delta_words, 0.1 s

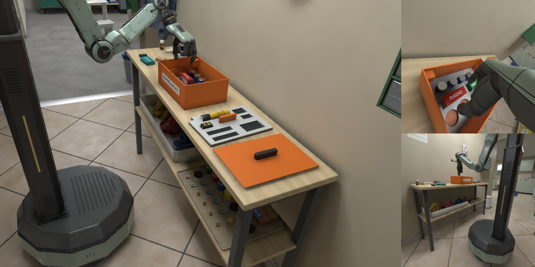R -46 525 1443, 0 100 0, 87 0 -50, 44, tips 19 13 149, 19 99 150, 8 53 90, -13 49 79. Base. Camera 1471, 3 55 83, 100 -6 0

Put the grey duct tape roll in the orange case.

R left 4 up 6 away 51 ccw 1 open 1t500500500i500500500m500500500r500500500
